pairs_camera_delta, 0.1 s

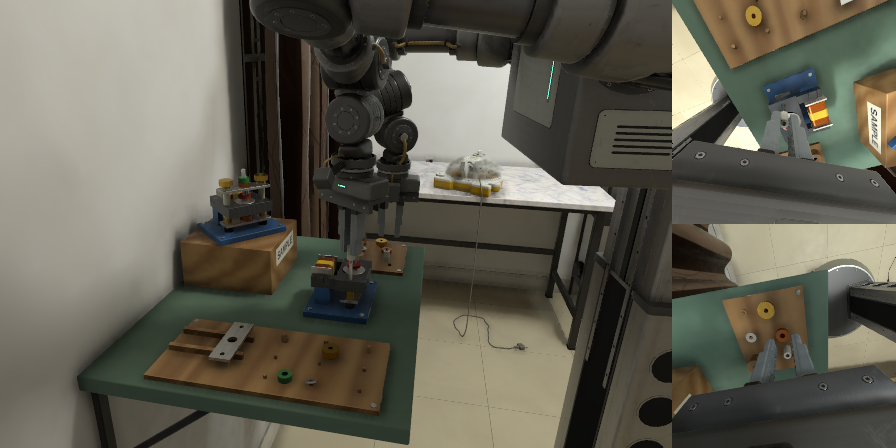R 115 14 1033, -2 94 35, 99 7 -13, 22. L 25 36 793, -2 94 35, -70 -26 66, 12. Base. Camera 435, 2 -94 -35

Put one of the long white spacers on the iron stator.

R: position x=+0 y=+0 z=+0 rotation rx=+0.0 ry=+0.1 rz=+0.0 | L: position x=+1 y=+18 z=+7 grip=-4 | base forward=+0 left=+0 turn_left=+0.0
